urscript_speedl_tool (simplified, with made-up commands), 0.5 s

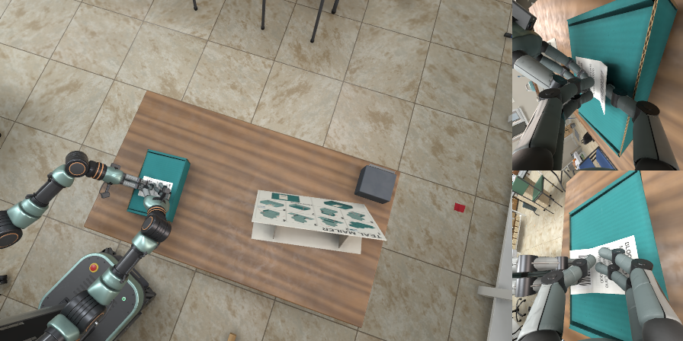R -376 1232 246, -24 67 70, 81 54 -24, 1, tips 0 -11 145, 12 10 146, -12 3 144. L -426 1226 249, 72 67 -18, -64 74 21, 13, tips 0 17 145, 12 -13 146, -12 -14 146. Base. Camera 1327, 0 97 24, 100 1 0

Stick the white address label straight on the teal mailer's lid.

right: speedl(in_tool([0.000, 0.000, 0.000, 0.00, 0.00, 0.00]), a=5)
right: rq_move(218)
right: set_thumb([0.000, 0.000, 0.000])
right: set_index([0.000, 0.000, 0.000])
right: set_middle([0.000, 0.014, 0.001])
left: speedl(in_tool([0.000, -0.005, -0.011, 0.00, 0.00, 0.00]), a=5)
left: rq_move(219)
left: set_thumb([0.000, -0.001, -0.001])
left: set_index([0.000, -0.004, 0.001])
left: set_middle([0.000, 0.000, 0.000])
set_base([0.000, 0.000, 0.000])
